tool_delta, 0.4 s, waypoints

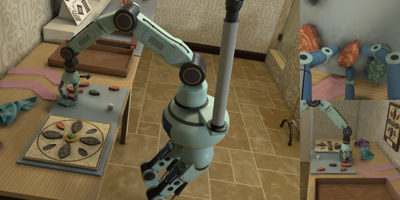R -311 888 1384, 0 100 0, -35 0 -94, 50, tips 0 -33 147, 28 16 147, -29 16 147. Base. Camera 921, 6 53 85, 99 -12 0

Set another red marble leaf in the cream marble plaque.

R500500500500500500483t500508499i492496500m507496499 B500500500
